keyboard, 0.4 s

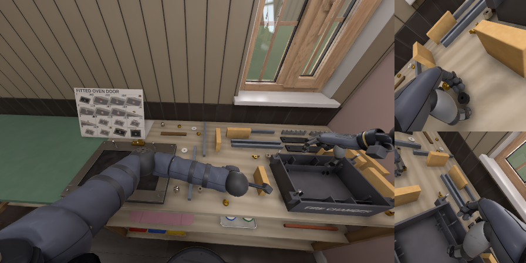R 462 414 312, 0 100 0, -45 0 89, 63, tips 15 8 124, 23 86 126, 6 86 125, -10 40 66, -21 39 60. L 157 583 291, 0 100 0, -22 0 -98, 40, tips 15 -20 125, 24 -74 126, 6 -74 125, -10 -40 66, -21 -39 60. Base. Head 8 42. Camera 599, 0 67 74, 100 0 0

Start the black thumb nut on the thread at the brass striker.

L> x13 thumb 0 -6 0 index 0 7 0 middle 0 6 0
